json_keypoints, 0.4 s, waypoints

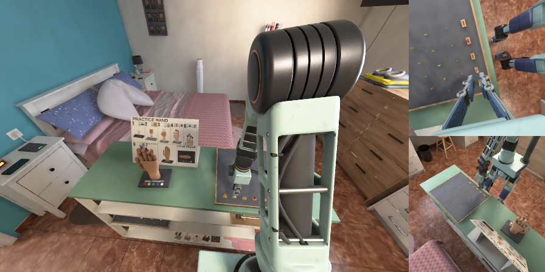R 364 19 910, -1 0 -100, -100 1 1, 16. Base. Camera 5 142 1543, 76 6 -65, 8 -100 0
{"arm": {"points": [364.6, 18.5, 1029.8, 381.8, 18.4, 909.7, 346.1, 18.8, 909.9]}, "base": [0.0, 0.0, 0.000]}

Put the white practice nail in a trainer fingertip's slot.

{"arm": {"points": [362.8, 8.0, 1021.3, 380.2, 7.1, 901.3, 344.5, 7.6, 901.4]}, "base": [0.0, 0.1, 0.000]}
